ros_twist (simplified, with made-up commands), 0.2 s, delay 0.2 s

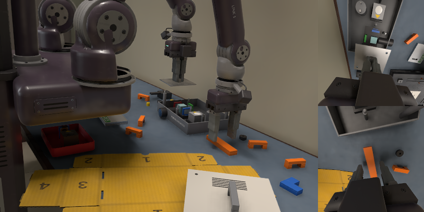R 385 -213 36, 0 0 -100, 99 -10 0, 50. L 424 75 123, 0 1 -100, -100 10 0, 9. Base. Camera -164 -791 360, 49 82 -31, 87 -50 6

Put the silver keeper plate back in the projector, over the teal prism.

right_twist: {linear: {x: 0.000, y: -0.002, z: -0.001}, angular: {x: 0.00, y: 0.00, z: 0.00}}
right_gripper: {position: 0.050}
left_twist: {linear: {x: -0.001, y: -0.051, z: -0.108}, angular: {x: 0.00, y: 0.00, z: 0.00}}
left_gripper: {position: 0.000}
cmd_vel: {linear: {x: 0.000, y: 0.000}, angular: {z: 0.00}}
